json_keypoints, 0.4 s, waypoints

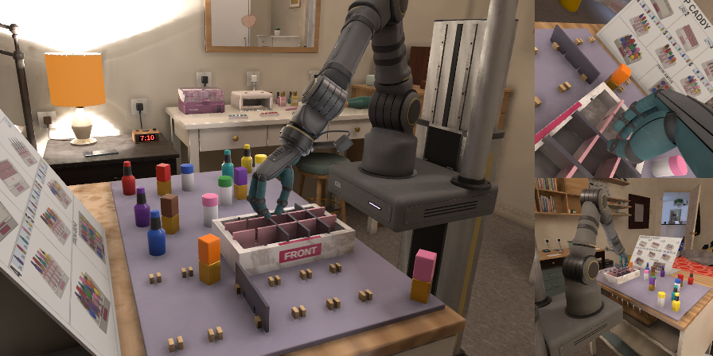R 481 217 87, 0 2 -100, 100 7 0, 11, tips 12 28 104, 18 51 104, 4 51 104. Base. Camera 767 843 377, -38 -87 -32, -92 39 2
{"arm": {"points": [480.8, 213.9, 206.6, 465.7, 215.6, 86.6, 496.2, 217.7, 86.7], "thumb": [12.5, 27.8, 104.2], "index": [18.2, 51.2, 104.3], "middle": [4.2, 50.7, 104.0]}, "base": [0.0, 0.0, 0.000]}

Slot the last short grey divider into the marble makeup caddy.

{"arm": {"points": [571.9, 357.6, 205.6, 551.8, 357.4, 85.6, 591.9, 357.4, 85.6], "thumb": [12.5, 23.6, 104.1], "index": [18.2, 54.5, 104.7], "middle": [3.7, 55.2, 104.9]}, "base": [0.0, -0.2, 0.000]}
